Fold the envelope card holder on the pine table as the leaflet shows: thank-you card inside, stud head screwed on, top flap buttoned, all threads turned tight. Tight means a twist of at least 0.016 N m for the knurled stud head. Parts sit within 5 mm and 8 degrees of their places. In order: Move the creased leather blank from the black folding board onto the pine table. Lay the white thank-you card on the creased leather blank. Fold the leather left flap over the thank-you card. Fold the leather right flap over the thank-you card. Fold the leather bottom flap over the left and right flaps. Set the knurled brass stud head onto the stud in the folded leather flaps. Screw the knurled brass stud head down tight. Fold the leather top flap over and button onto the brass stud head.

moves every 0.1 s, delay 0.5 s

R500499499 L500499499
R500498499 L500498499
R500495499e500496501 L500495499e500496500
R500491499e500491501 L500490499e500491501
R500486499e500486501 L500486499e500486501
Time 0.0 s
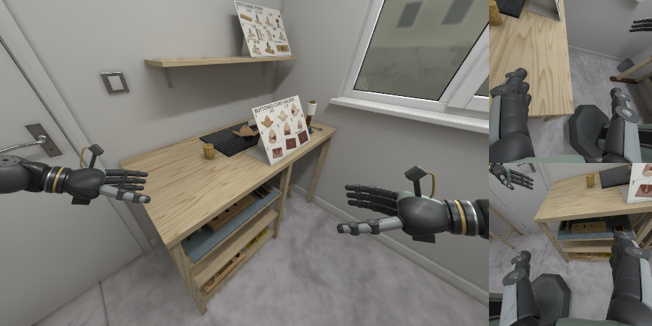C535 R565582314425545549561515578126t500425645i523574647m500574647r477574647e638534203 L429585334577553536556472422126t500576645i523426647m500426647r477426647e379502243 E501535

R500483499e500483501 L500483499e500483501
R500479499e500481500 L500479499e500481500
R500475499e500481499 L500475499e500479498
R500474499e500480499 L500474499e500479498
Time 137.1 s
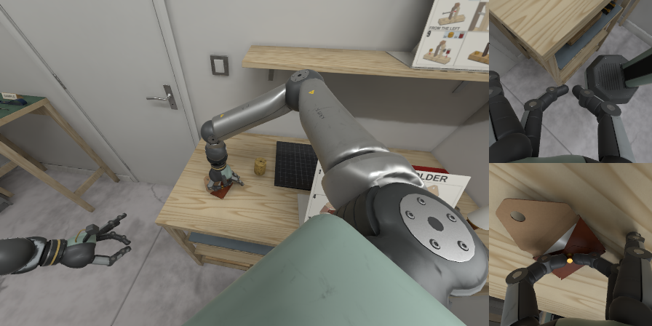C548 R477659355500600500594500534007t500486628i523588641m500511629r477587640e540549352 L402649291555578530548501412005t500512645i523398629m500490646r477397629e368587196 E465547

R500503499501557501500i500499500
R499503499502558501500e503513500
R499503500502558500500i500499500
R499504500501558500500i500496502e499510500
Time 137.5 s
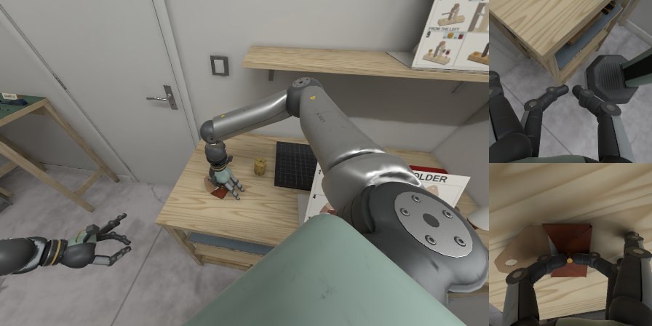C548 R477659355501600500587499451007t500486628i523587641m500511630r477585642e542554352 L402649291555578530548501412005t500512645i523398629m500490646r477397629e369587196 E465547

R500504500502558500500i500495503e498502500
R500503500502558500500e498502500
R500504500502556500500e497501500
R501504501502548499500e495500500
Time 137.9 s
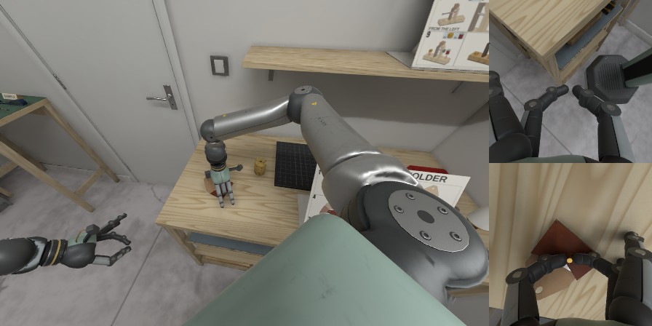C548 R477660355501600499520499402007t500486628i523586641m500511630r477584642e543559352 L402649291555578530548501412005t500512645i523398629m500490646r477397629e368587196 E465547

R502504500502538499500t500503499i500498501m500494498r500496502e495500500
R501504500502522499500t500501500i500499500m500498499r500498501e495504500
Rt500499500i500499500m500501500r500499500e494505500
Ri500499500r500499500
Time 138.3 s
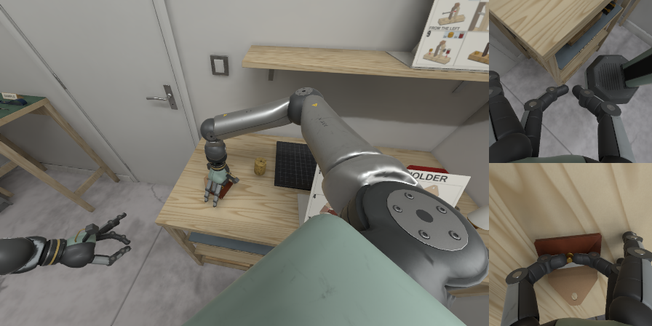C548 R476659355500600498440499420007t500486628i523584642m500511630r477584642e544560353 L402649291555578530548501412005t500512645i523398629m500490646r477397629e368587196 E465547

Rt500498500i500499501m500502500r500499501
Rr500499501
Rt500495501m500505501
Rt500492502i500504498m500509501r500504498
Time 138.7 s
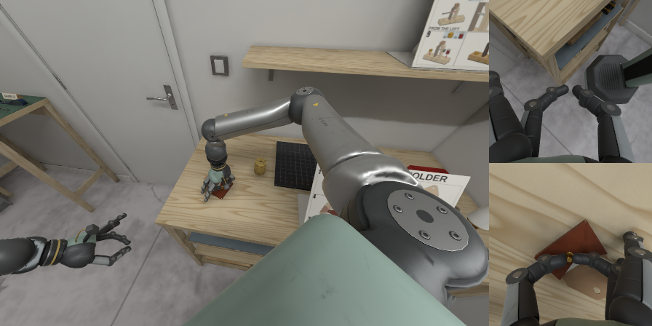C548 R476659355499600499411499454007t500486628i523585642m500510630r477585642e545560353 L402648291555578530548501412005t500512645i523398629m500490646r477397629e368587196 E465547

Rt500491502i500509494m500510501r500506496
R501503499500501498500t500492503i500510493m500509502r500507495
Rt500493503i500511491m500507502r500509494
Rt500493504i500509493r500512491
Rm500505503
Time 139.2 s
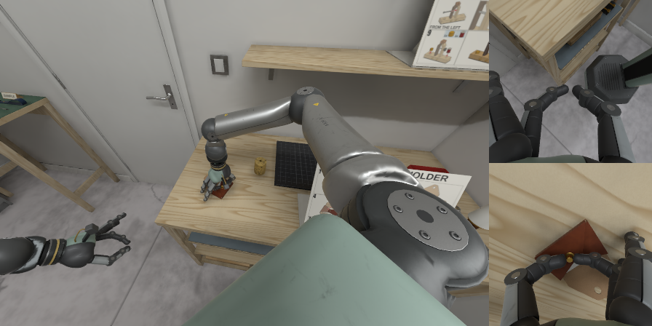C548 R476659355499600500411499454011t500484627i523586641m500512629r477586641e545560353 L402648291555578530548501412005t500512645i523398629m500490646r477397629e368587196 E465547

Rt500497503i500504497m500503502
R503502500t500501502i500501499m500500501
R503496500t500503500i500499501m500497499r500500499
R503491500500498500500t500505499i500495504m500493498r500496503e499488500
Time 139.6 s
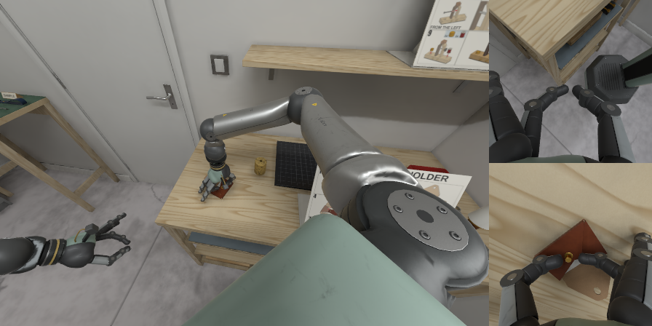C548 R476659355500600500411500455022t500480627i523598633m500519629r477596635e544560352 L402648291555578530548501412005t500512645i523398629m500490646r477397629e369587196 E465547

R501491500500488501500t500505498i500493506m500493497r500493505e497481500
R501495499500475501500t500504499i500493506m500494498r500494505
R502498498500462500500t500497502i500505496m500503503r500509492
R501498499500453500500i500506495r500512490
R501499500500450500500i500505495m500505503r500511491e493490499
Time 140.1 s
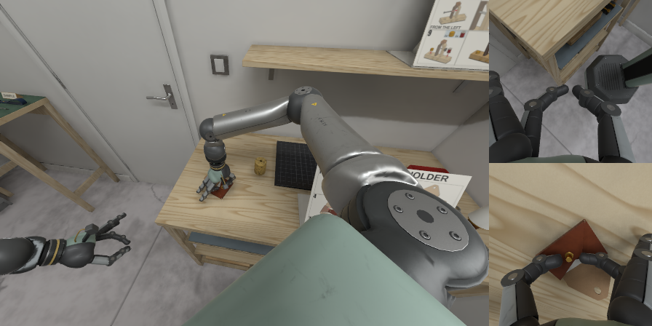C548 R477658355501600500411500455023t500480628i523601631m500520630r477600631e544559352 L402648291555578530548500412005t500512645i523398629m500490646r477397629e369587196 E465547

R502500500500450500500i500503497r500507494
R501500499500449500500t500499500
R501499499500450501500r500502498
R501499499499450501500
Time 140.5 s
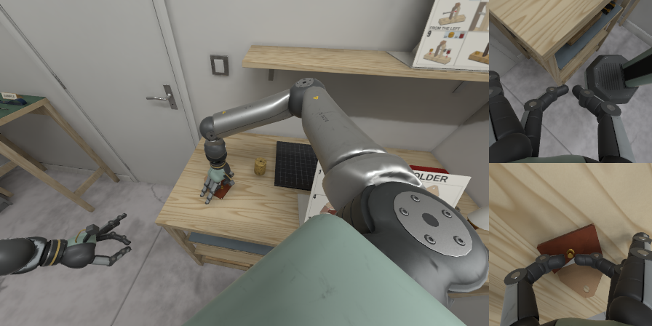C548 R477656355500600500432500427012t500483627i523596635m500514628r477592638e543554352 L402649291555578530548501412005t500512645i523398629m500490646r477397629e369587195 E465547

R502499500499451500500
R502499500500458500500
R501499500500468500500
R501500499500482500500
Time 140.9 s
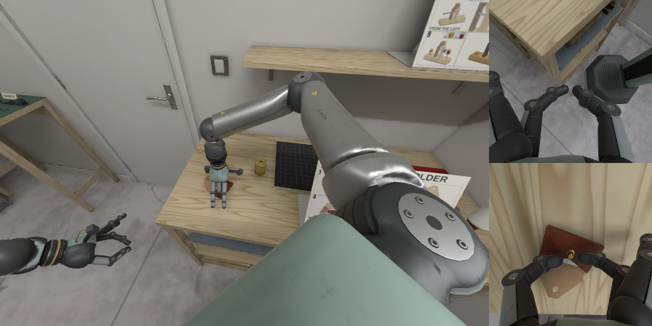C548 R477657355501600500502500400021t500480629i523601630m500518631r477602629e542550352 L402649290555578530548500412005t500512645i523398629m500490646r477397629e369587195 E465547

R501500499
hold
hold
R501501499
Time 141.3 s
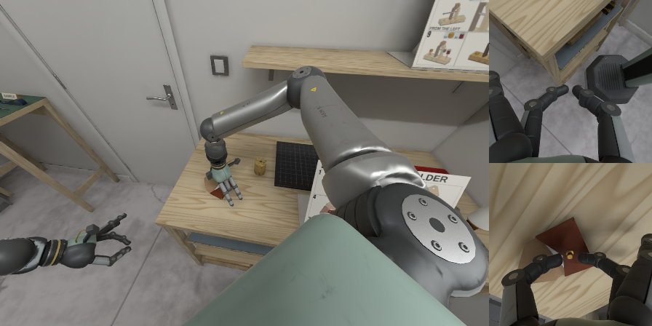C548 R477657355500600500571500430021t500480629i523602629m500518631r477603629e540546351 L402649290555578530548500412005t500512645i523398629m500490646r477397629e369587195 E465547

R500504499
R500506499
R500506499
R500505499
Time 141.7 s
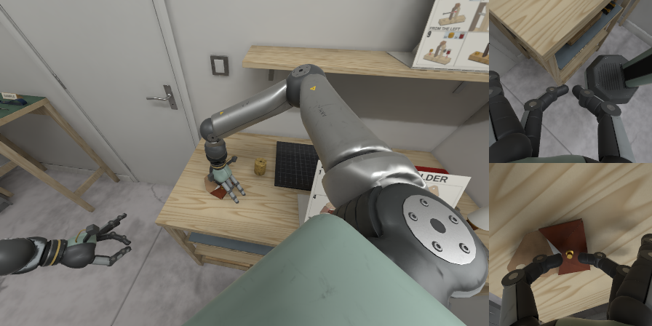C548 R477657355500600500578500437021t500480629i523602629m500518631r477603629e540546351 L402649291555578530548500412005t500512645i523398629m500490646r477397629e369587195 E465547

R500504499
R500504499
R500503499t500502500m500500502
Rt500505500m500497502
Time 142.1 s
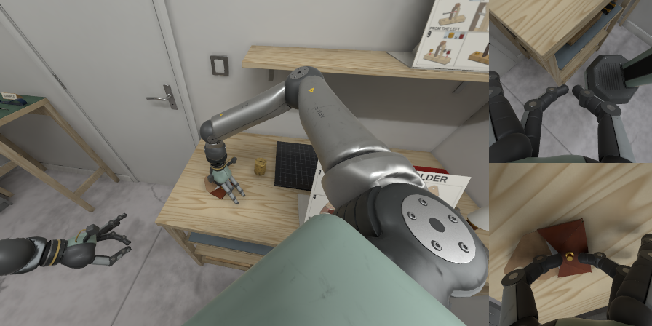C548 R477659355500600500578499437021t500480629i523602629m500518631r477603629e540547351 L402649291555578530548500412005t500512645i523398629m500490646r477397629e369587195 E465547

hold
Rt500499500
Rt500499500m500497502
Rm500497502
Rm500497502
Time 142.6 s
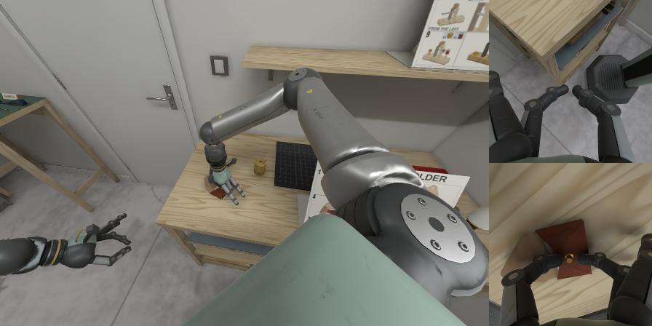C548 R477660355501600500578499437020t500480629i523602629m500518629r477603629e539548352 L402649291555578530548501412005t500512645i523398629m500490646r477397629e368587196 E465547

Rm500497502
Rm500497502
Rm500497502
Rm500497502
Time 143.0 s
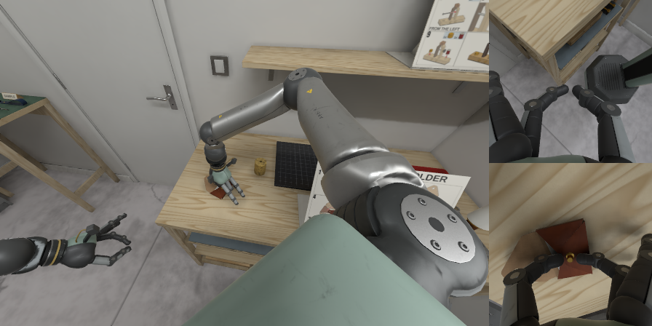C548 R477660355501600500578499437017t500481629i523602629m500515629r477603629e539548352 L402649291555578530548501412005t500512645i523398629m500490646r477397629e368587196 E465547

Rt500503499m500499500r500499501
Rt500505498i500496504m500496499r500495504
Rt500508496i500494505m500493496r500494505
R501503499500502500500r500494505
R501502499500512500500i500494505m500491497r500494505
R501502499500525500500i500494505r500494505
R501502499500539500500i500493505r500493505
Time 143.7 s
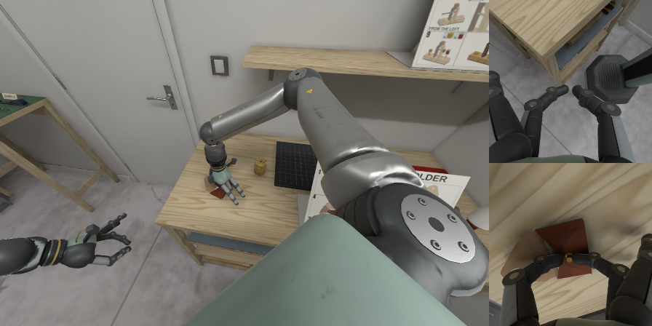C548 R477660355501600500578499437013t500481629i523602629m500511629r477603629e539548352 L402649291555578530548501412005t500512645i523398629m500490646r477397629e368587196 E465547

R502503500501547500500m500490496r500493504e502509501
R502503500501550500500r500494504
R502503500500551500500i500496503r500493504
R501502500500552500500t500507497i500494503m500492497r500493504
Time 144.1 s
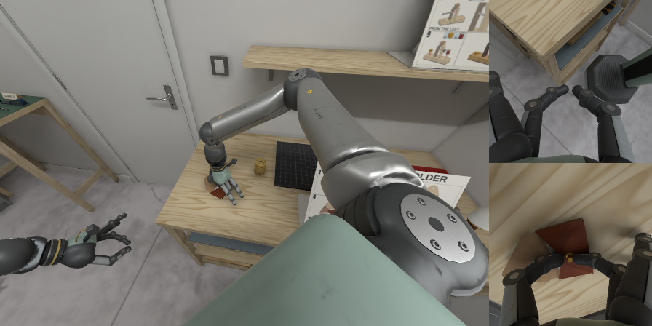C548 R476660355500600500573500432013t500481629i523596635m500512628r477596634e539549352 L402649291555578530548501412005t500512645i523398629m500490646r477397629e369587196 E465547

R501501500501552500500t500505499i500495503m500496499r500493504
R501501499502552500500t500505500i500498501m500497500r500493504e501509501
R500502500502540499500t500505499i500495503m500496499r500493504
R501502500501519499500t500500503i500506496m500506505r500505497
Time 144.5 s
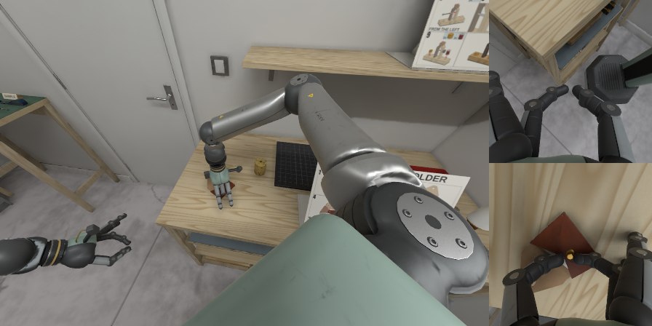C548 R476660355500600500518500402009t500483628i523590639m500509628r477589639e541552352 L402649291555578530548501412005t500512645i523398629m500490646r477397629e369587196 E465547

Ri500516488m500506504r500518486
Ri500518486r500519485
Ri500511491m500504502r500513489
R501499500500500500500i500503497r500503497
